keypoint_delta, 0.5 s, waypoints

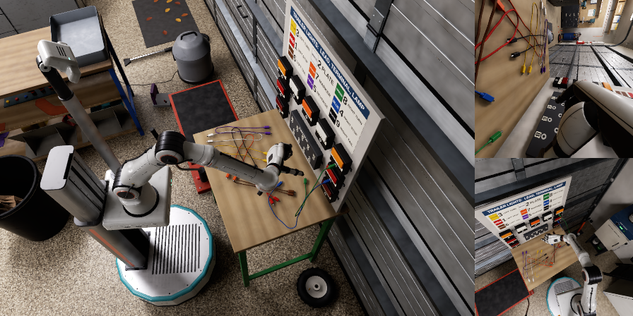R 183 1396 858, 75 58 30, -37 0 93, 98, tips 21 -16 175, 22 144 178, 9 62 105, -14 57 94, -31 55 84. Base. Camera 1564, -5 85 53, 100 5 0

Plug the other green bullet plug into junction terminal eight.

R496507490482512513510502476t501517501i499488500m500500499r500500500l500500500 B500500500
